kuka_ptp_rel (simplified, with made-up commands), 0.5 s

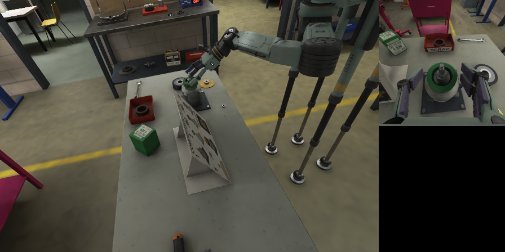R joints -52 98 92 137 138 68 -82, 731 -144 151, 76 -22 -61, -27 -96 0, 83. Torso joints 619. Base. Camera 984 651 638, -18 -70 -69, -93 35 -11

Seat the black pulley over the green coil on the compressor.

PTP_REL {A1 3.65, A2 5.19, A3 -7.63, A4 -3.72, A5 -11.27, A6 -1.57, A7 4.83}
GRIP(108.0)
